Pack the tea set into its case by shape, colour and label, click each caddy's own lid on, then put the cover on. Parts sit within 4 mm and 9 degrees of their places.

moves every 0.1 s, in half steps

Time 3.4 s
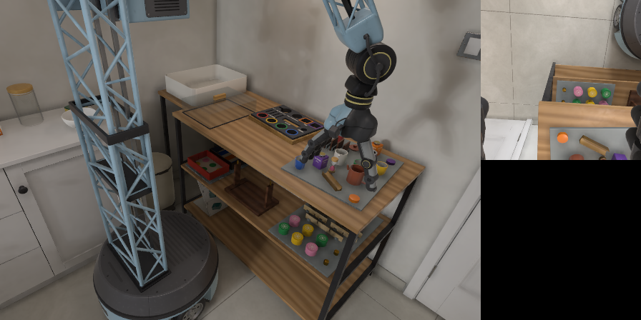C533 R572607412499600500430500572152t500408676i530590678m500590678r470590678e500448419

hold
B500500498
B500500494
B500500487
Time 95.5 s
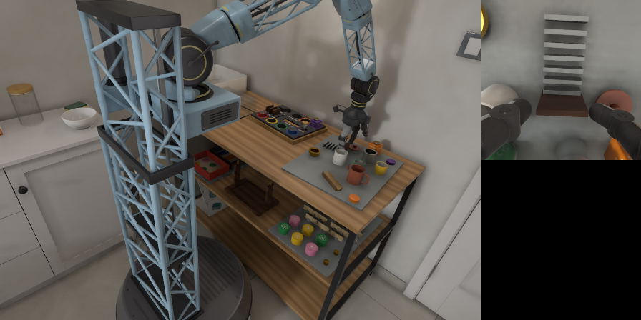C533 R630662541500600500568500573063t500456676i530625657m500542678r470623658e571500503

Rt500502500m500499500
Rt500505500m500495500
hold
Rt500505500m500495500
Rt500505500m500495500
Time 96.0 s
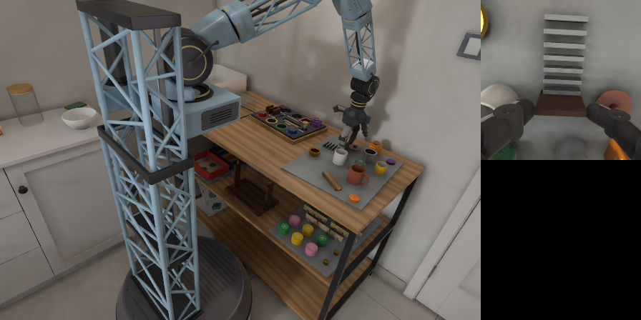C533 R630662541500600500568500573054t500460676i530625657m500537678r470623658e571500503

Rt500501500m500499500
Rt500504499i500498502m500493499r500500499
Rt500508498i500493506m500486497r500496503
R499496502t500512497m500481495r500493506
R499474502i500492506r500493506
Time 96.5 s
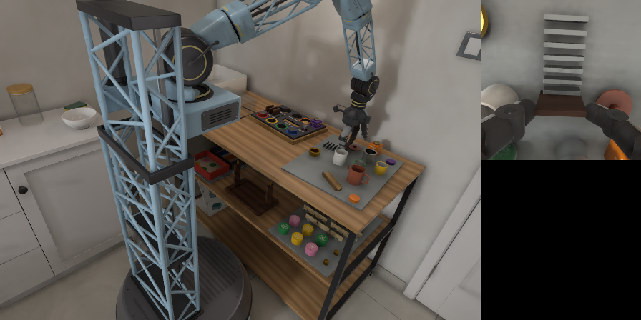C533 R630661541500600500568500573051t500462676i530619662m500536678r470616664e571500503

R496448505t500512497i500492506m500482495r500494504
R487416518i500492506r500495504
R472402536500502500500i500492505r500495503
R450414565500504500500t500512498i500492505r500494503
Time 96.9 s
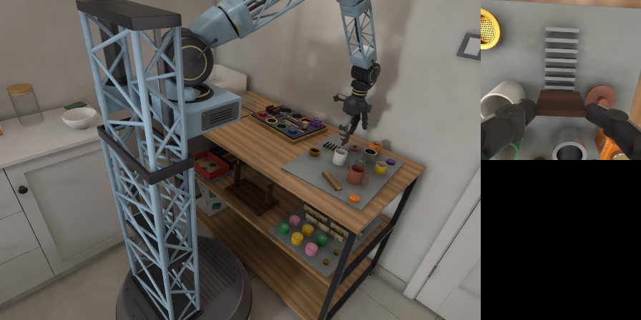C533 R627647545500600500568500573050t500462675i530610668m500536678r470609669e565490503

R431442583499506502500i500492505
R421474598499506502500i500492505r500494503
R419490604499506502500i500493503r500493504
R416498604500506500500i500496502r500493504
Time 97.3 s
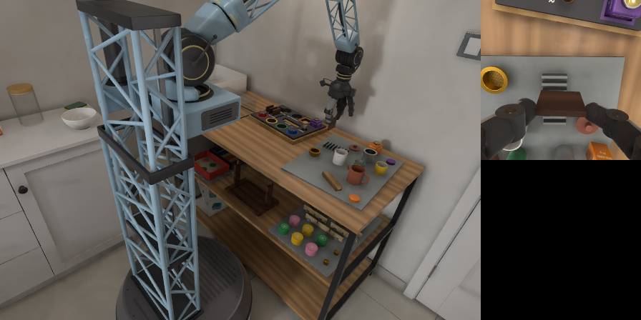C533 R612639562500600500571500570050t500462676i530600674m500536678r470602673e554483514

R416500604500506500500i500497501r500495503
R417502603502506501500i500496502r500497501
R419500604502506501500
R417500603500506500500
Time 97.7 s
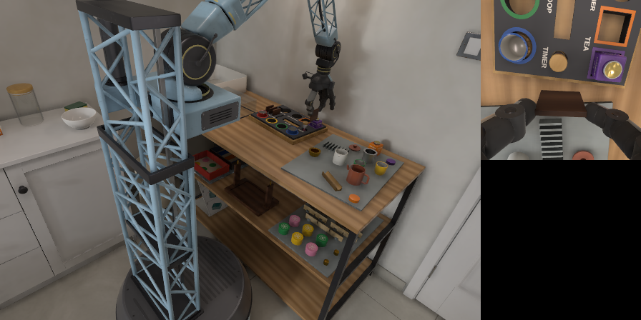C533 R596639583500600500574500567050t500462676i530596676m500536678r470596676e545482528

R416500604500506500500r500499500
R416500604500506500500
R420500603502506501500
R419506601502506501500
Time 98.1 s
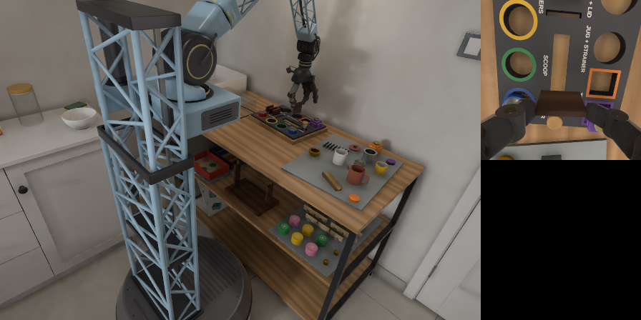C533 R579639603500600500577500563050t500462676i530595676m500536678r470595676e534484541

R420518600
R432540586500504500500e469542558
R448556564
R473560535
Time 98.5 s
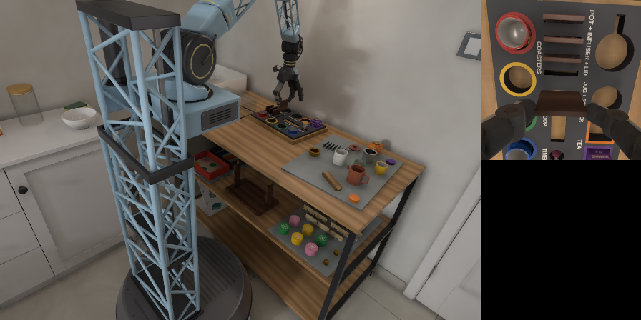C533 R565646620500600499579500561050t500462676i530595676m500536678r470595676e527492553

R487550515
R496530505
hold
hold
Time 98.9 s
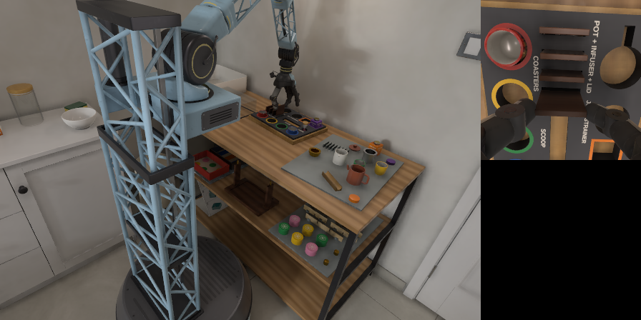C533 R563653622500600500579500561050t500462676i530595676m500536678r470595676e527497556

hold
hold
hold
R500504500
R500508500
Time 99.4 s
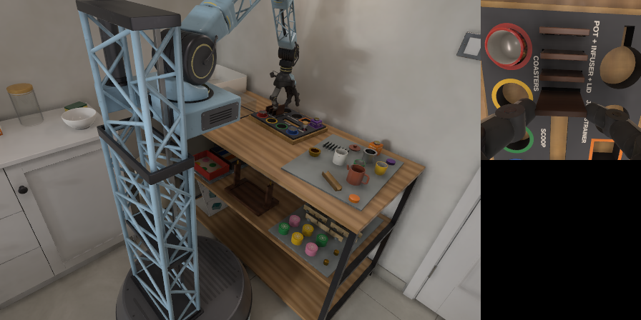C533 R563653622500600500579500561050t500462676i530595676m500536678r470595676e527497556

R500512500
R500512500
R500512500
R500512500
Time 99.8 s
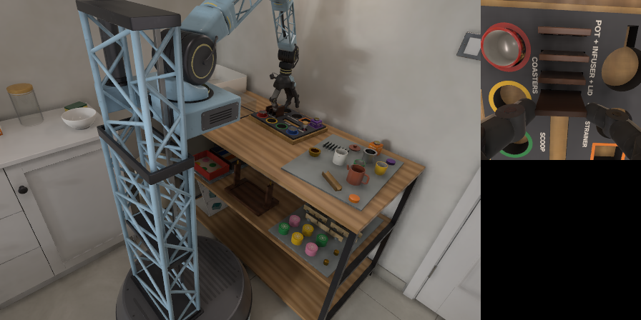C533 R563656622500600500579500561050t500462676i530595676m500536678r470595676e528499557

R500514500
R498514499
R498512499
R500510500
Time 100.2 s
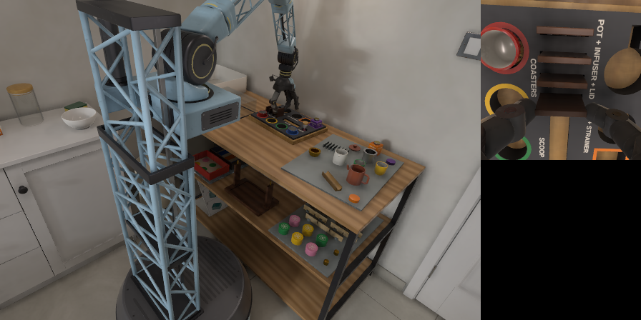C533 R563659622500600500579500561050t500462676i530595676m500536678r470595676e528500557

R501512498
R501512498
R501512498
R500510500
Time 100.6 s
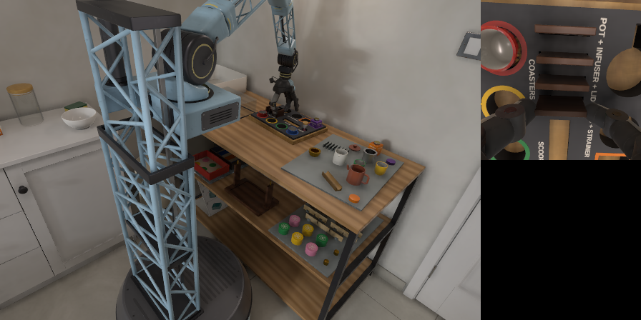C533 R563661622500600500579500561050t500462676i530595676m500536678r470595676e529502558

R500508500
R500504500
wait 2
Rt500507499m500489498
Rt500501500m500498500
Rt500499500m500501500
hold
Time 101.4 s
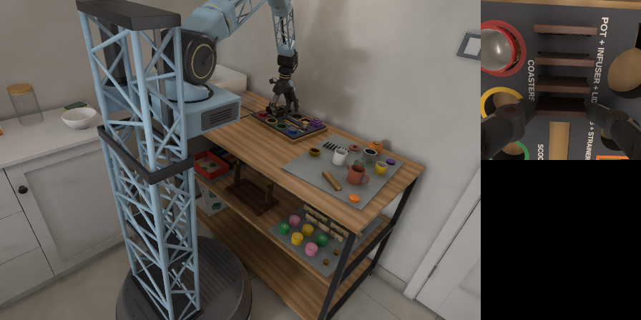C533 R563662622500600500579500561054t500460676i530595676m500537678r470595676e529503558

Rt500499500m500501500
Rt500499500
Rt500496500m500504500
Rt500495500m500504500
Rt500496500i500504498r500504498
Rt500498500i500516491r500515492
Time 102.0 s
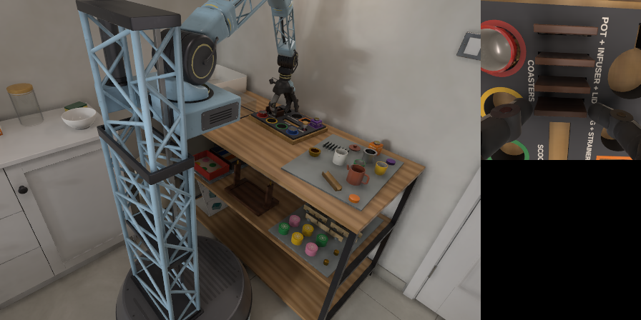C533 R563662622500600500579500561062t500456676i530596676m500541678r470595676e529503558

R500490500i500522487r500520489
R503464497i500521486r500519488
R513444482i500514490r500515489
R537438450i500508493r500510492
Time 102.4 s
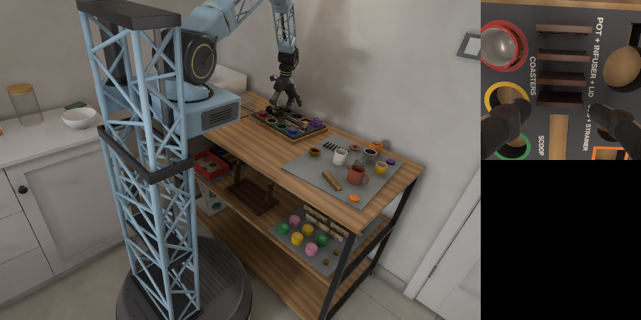C533 R564656621500600500579500561062t500456676i530619662m500541678r470618663e528498556

R562452419i500505496
R580472400r500503497
R582490391
R585500388
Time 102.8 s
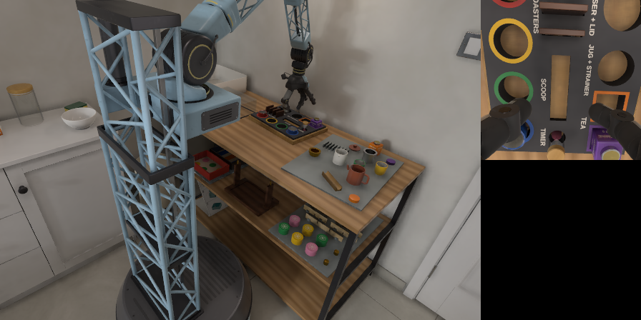C533 R578650603500600500579500561062t500456676i530625657m500541678r470624658e537490544

R586500390498500499500r500501499
R586500390
R584500390
R585500388
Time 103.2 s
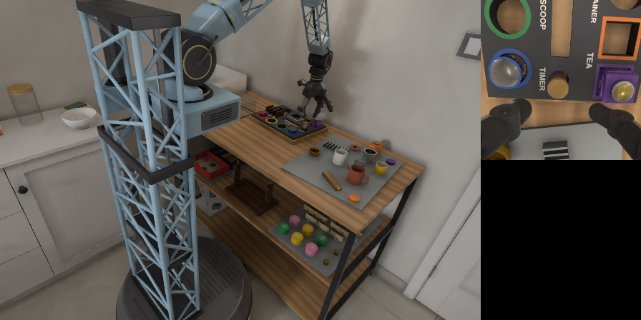C533 R595650582500600500579500561062t500456676i530624657m500541678r470624657e547488531

R586500387
R585500388
R584500390
R584500390
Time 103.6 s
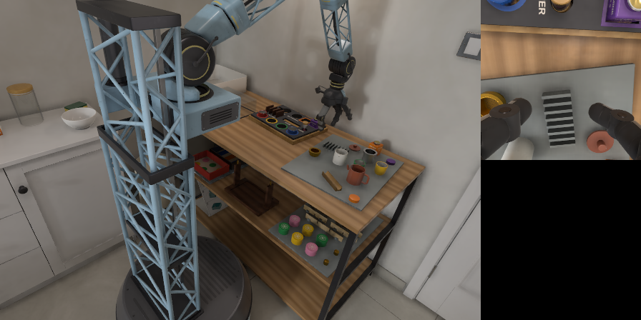C533 R612650560500600500579500561062t500456676i530624657m500541678r470624657e557489517

R585500388
R585500388e546516418
R585500388
R585500391
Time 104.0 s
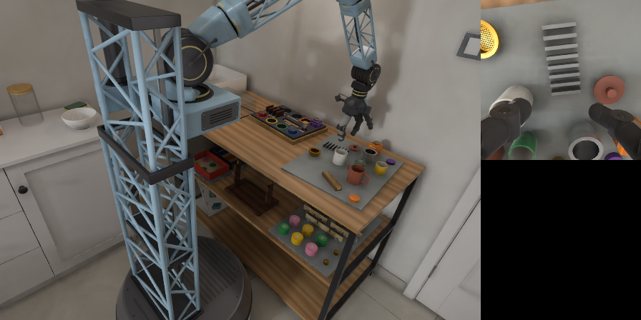C533 R630650538500600500579500561062t500456676i530624657m500541678r470624657e567491501

R584500390500502500500
R584500390
R582502391
R576508402
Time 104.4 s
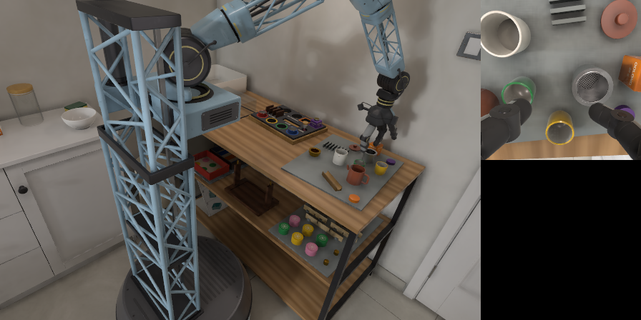C533 R647650516499600500580500561062t500456676i530624657m500541678r470624657e574497486

R560520420
R539530449
R518534476
R506522492
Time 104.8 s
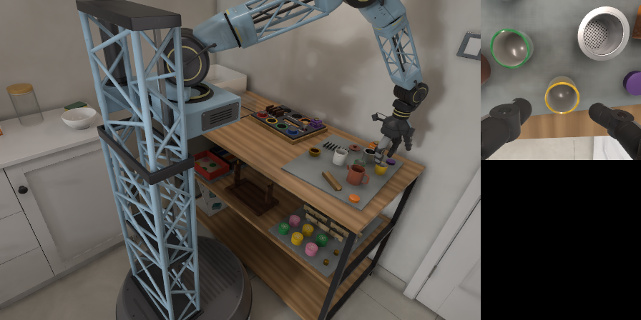C533 R656655505499600500580500561062t500456676i530624657m500541678r470624657e579504479

hold
hold
hold
R499516504t500501500m500499500
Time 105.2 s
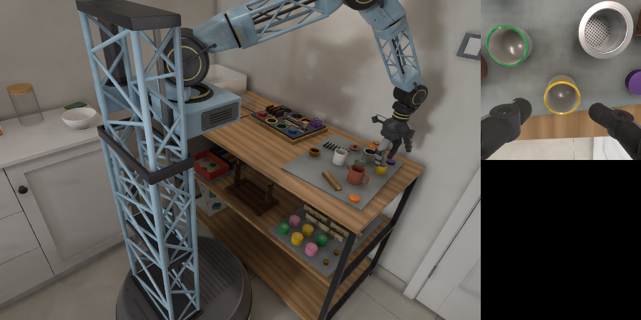C533 R656656505500600500580500561062t500456676i530624657m500541678r470624657e579505480

R499534504m500500501
R497542503t500504500m500495500r500499501
R500536500t500501500m500499500r500501500
R500518500t500501500m500498500
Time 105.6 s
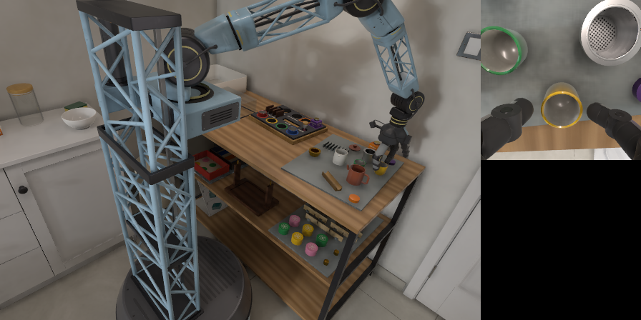C533 R656663505500600500580500561058t500458676i530624657m500539678r470624657e581510481

R500508500t500506499i500499501m500492498r500498502
Rt500502500i500500499m500499500r500499500
Rt500503500i500500499m500496500r500499501
Rt500499500i500501498m500503501r500502499
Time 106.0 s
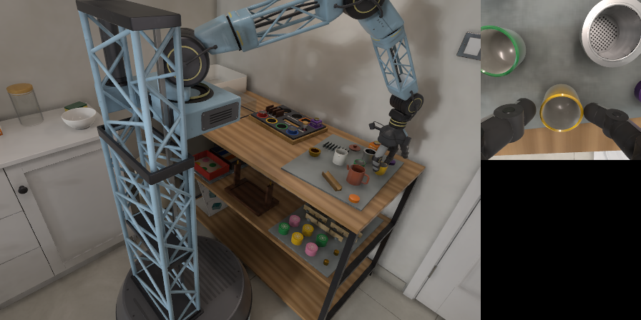C533 R656664505500600500580500561052t500460676i530621660m500536678r470624658e581511481

Rt500503500i500503497m500497500
Rt500505500m500495500
Rm500495500
Rt500505500m500495500
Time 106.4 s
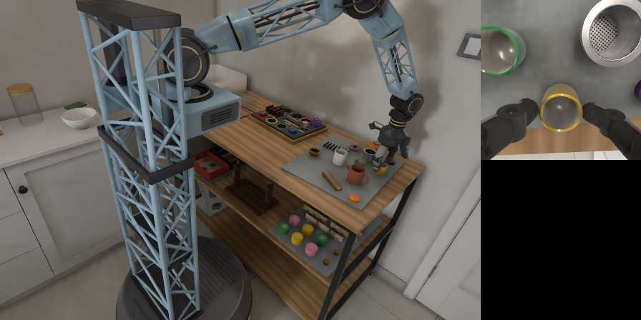C533 R656664505500600500580500561045t500464676i530620661m500532678r470623658e581511481

Rt500505500m500496500
Rt500501500m500498500
Rt500504499i500503498m500492498r500499501
Rt500508498i500498501m500486496r500495504
R499486502t500509498i500494505m500485496r500491507
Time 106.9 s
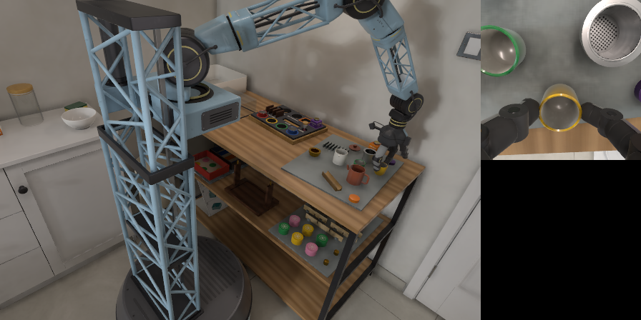C533 R656664505500600500580500561041t500466676i530621661m500530678r470623659e581511481

R496458505t500510498i500492506m500485496r500492507
R482428518500502500500t500511497i500492506r500492506
R461412540500506500500i500492506r500492505
R436422566500510500500i500492505r500492505
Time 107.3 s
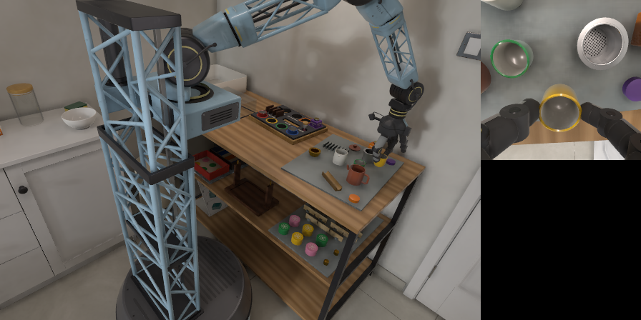C533 R652653509500600500581500559040t500466676i530611668m500529678r470611668e576500482

R416450586500512500500t500510498r500492505
R405478595499512502500i500498501r500492505
R403494598499512502500i500496502r500493504
R401498600499514502500
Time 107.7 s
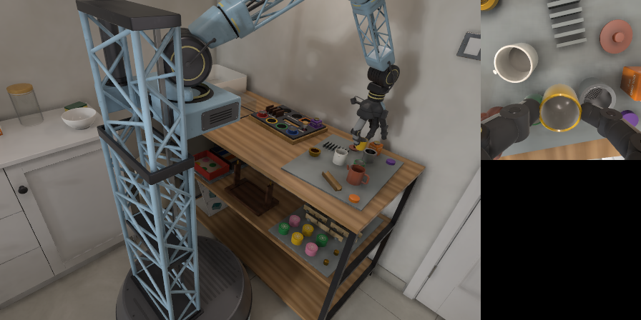C533 R635646526501600500585500552040t500467676i530605672m500530678r470601674e567488495

R400500601502516501500i500495502
R401498600502514501500i500496502r500498501
R401500600500514503500i500495502
R401500600499516502500i500495502
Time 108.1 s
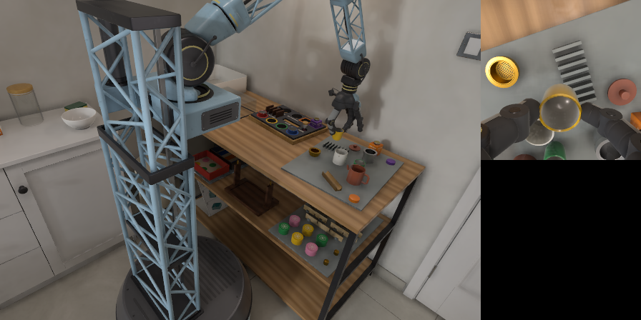C533 R615646546500600500590500543040t500467676i530599674m500530678r470599675e557483510

R401500600499516502500e449484572
R401500600500514500500
R401500597502514501500
R401500600502514501500
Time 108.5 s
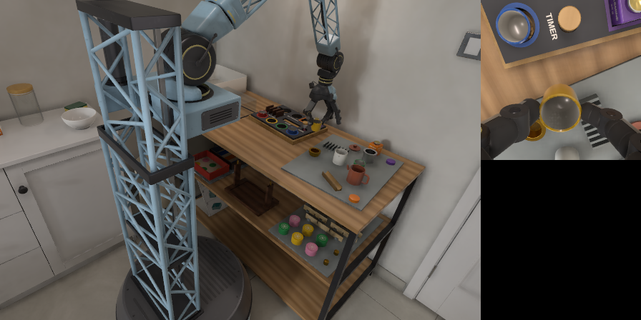C533 R595646565500600500594500533040t500467676i530596676m500530678r470598675e545480525

R400498601502516501500
R401498600500514500500
R401498600500514500500
R401502600500512500500
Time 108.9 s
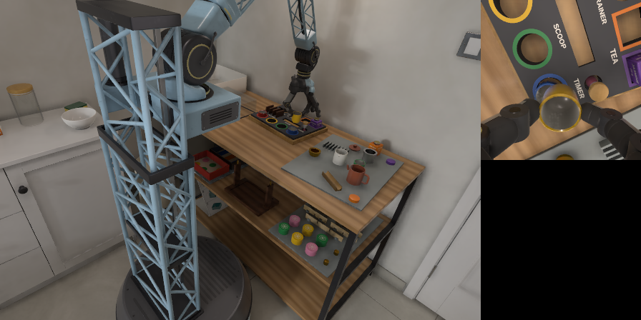C533 R575646585500600500597500523040t500467676i530596676m500530678r470598675e531479539

R401504600502512501500
R407514594500512500500
R416526583500510500500
R437542562500506500500
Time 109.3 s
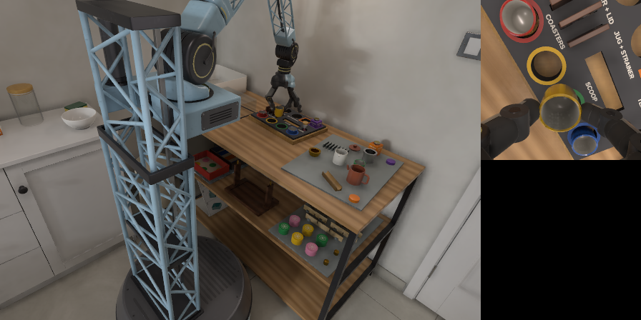C533 R556648603500600500599500515040t500467676i530596676m500530678r470598675e518483552

R464548535502504501500
R487538512
R497520503
R500504500
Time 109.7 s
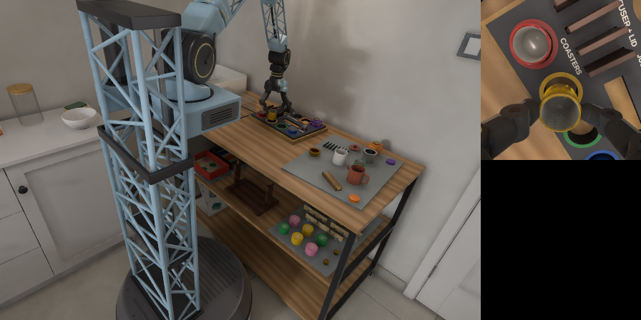C533 R551656608500600500599500513040t500467676i530595676m500530678r470598675e516489557

hold
hold
hold
hold
R500504500498500499500
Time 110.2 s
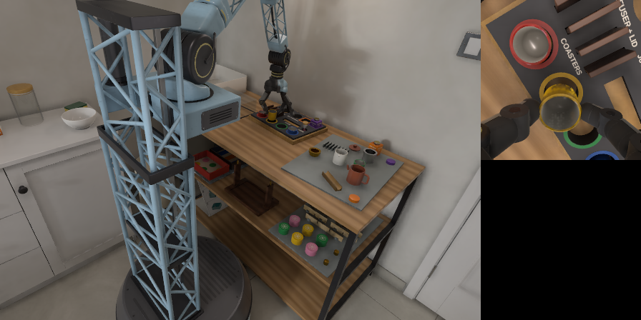C533 R551656608500600500599500513040t500467676i530595676m500530678r470598675e516489557

R502512501
R502528501
R501540498
R500538497
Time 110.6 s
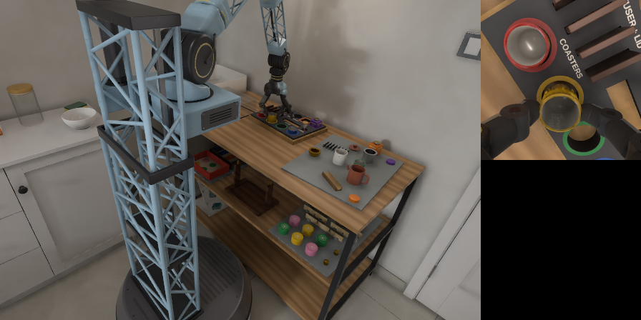C533 R551661608500600500599500513040t500467676i530595676m500530678r470598675e517492559

R498530499
R500514500
hold
hold
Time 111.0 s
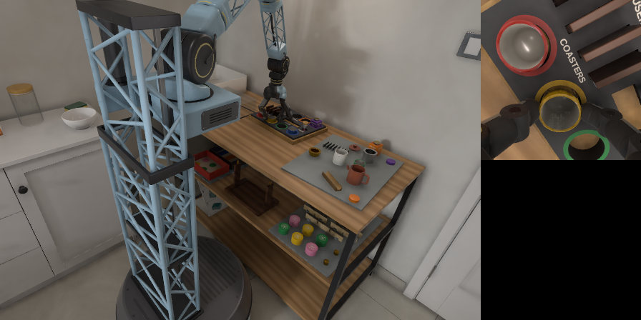C533 R551664608500600500599500513041t500466676i530595676m500530678r470597675e518495561

hold
Rt500507498m500489497r500499500
Rt500502499m500496499
Rt500499500m500501500r500501500
Rr500501500
Rt500499500m500501500
Rt500499500
Rt500497500m500503500
Rt500494500i500510495m500506500r500508495
Rt500496500i500519489m500505500r500514491
